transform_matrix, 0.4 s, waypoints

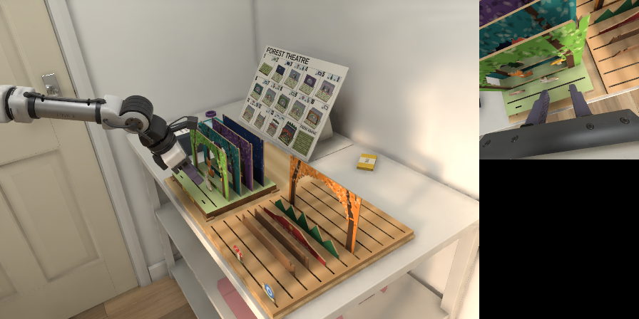R 659 247 103, 47 0 -88, -11 -99 -6, 37. Base. Camera 408 -507 591, 39 77 -50, 86 -50 -9
matrix: 0.874 -0.105 0.474 0.659 -0.119 -0.993 0.000 0.247 0.470 -0.056 -0.881 0.103; gripper: 0.037
base: 0.000 0.000 0.000

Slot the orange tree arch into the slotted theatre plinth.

matrix: 0.829 -0.424 0.364 0.658 -0.455 -0.891 -0.003 0.181 0.326 -0.163 -0.931 0.131; gripper: 0.025
